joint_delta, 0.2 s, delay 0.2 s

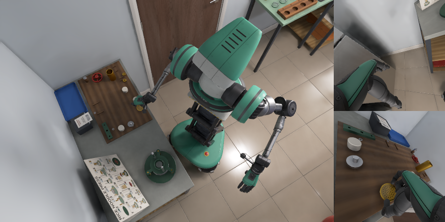R joints -36 30 5 114 -9 -70 83, 258 -430 34, -1 0 -100, 43 -90 0, 31, tips 16 16 108, 16 78 109, 6 45 63, -10 43 56, -22 42 51. L joints -57 25 36 126 44 -46 0, 226 441 121, -1 -1 -100, -98 -18 1, 96, tips 15 12 123, 21 -101 126, 4 -106 126, -13 -107 122, -28 -104 102. Torso joints 440. Base. Camera 599 243 1609, -26 -29 -92, -65 76 -5

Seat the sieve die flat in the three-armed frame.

R539499456513487470471484t500507499i501494499m500500500r500499500l500500500 L500500500499500500500500t500500500i500496499m500500500l500500500 B500500500
